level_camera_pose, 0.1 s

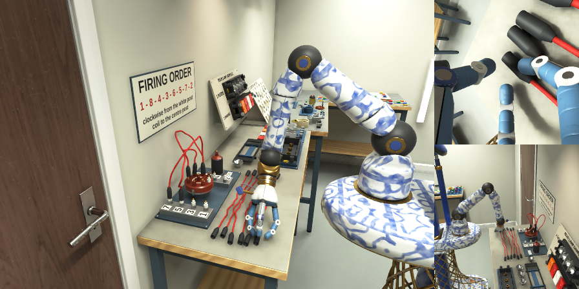R 121 592 727, -20 74 -64, 23 67 71, 30, tips 0 -23 147, 20 12 147, -20 11 147. Base. Camera 623, -1 37 93, 100 3 0
R530648432480574436523567571030t500500500i500500500m500500500 B500500500

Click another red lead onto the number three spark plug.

R530650432480574436523567571030i499500500
